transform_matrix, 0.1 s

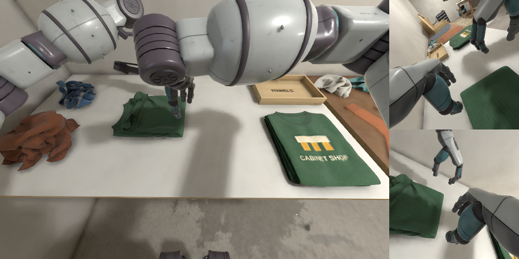R 596 46 169, 1 0 -100, 96 -29 1, 61, tips 21 17 153, 30 99 155, 6 99 154. L 806 107 161, 0 -1 -100, 6 100 -1, 62, tips 21 -17 153, 30 -99 154, 6 -99 155. Base. Head 0 52. Camera 235 0 491, 62 0 -79, 0 -100 0
right matrix: 0.285 0.958 0.006 0.596 0.958 -0.285 0.002 0.046 0.004 0.005 -1.000 0.169; gripper: 0.061; thumb: 0.021 0.017 0.153; index: 0.030 0.099 0.155; middle: 0.006 0.099 0.154
left matrix: -0.998 0.057 -0.004 0.806 0.057 0.998 -0.011 0.107 0.003 -0.011 -1.000 0.161; gripper: 0.062; thumb: 0.021 -0.017 0.153; index: 0.030 -0.099 0.154; middle: 0.006 -0.099 0.155
base: 0.000 0.000 0.000
head: 0.000 0.908

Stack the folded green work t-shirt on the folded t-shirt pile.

right matrix: 0.424 0.906 0.005 0.598 0.906 -0.424 0.001 0.050 0.003 0.004 -1.000 0.162
left matrix: -0.998 0.068 0.000 0.806 0.068 0.998 -0.005 0.103 -0.001 -0.005 -1.000 0.153; thumb: 0.022 -0.017 0.153
